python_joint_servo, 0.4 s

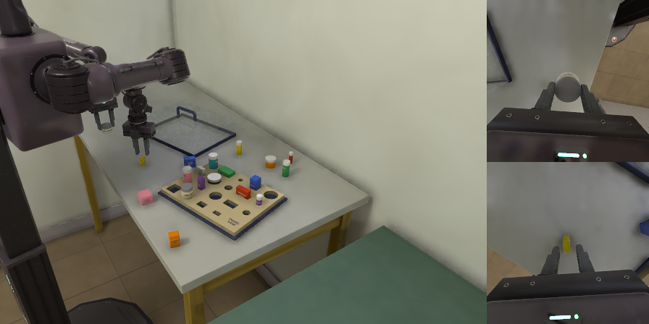R joints 89 0 -112 90 -68 -1 145, 390 59 59, 0 0 -100, 57 -82 0, 29. L joints 100 68 -119 122 -71 -7 47, 369 287 102, 0 0 -100, -100 9 0, 45. Torso joints 932. Base. Camera -250 -1097 771, 62 59 -51, 70 -72 2
right.servo_j([1.556, 0.003, -1.962, 1.579, -1.178, -0.024, 2.537])
right.gripper.move(0.029)
left.servo_j([1.750, 1.193, -2.075, 2.134, -1.246, -0.125, 0.815])
left.gripper.move(0.045)
torso.move(0.932)
base.move(0.000, 0.000, 0.000)

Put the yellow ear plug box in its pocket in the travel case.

right.servo_j([1.556, 0.007, -1.962, 1.587, -1.179, -0.027, 2.539])
left.servo_j([1.749, 1.193, -2.075, 2.137, -1.246, -0.127, 0.817])
left.gripper.move(0.044)
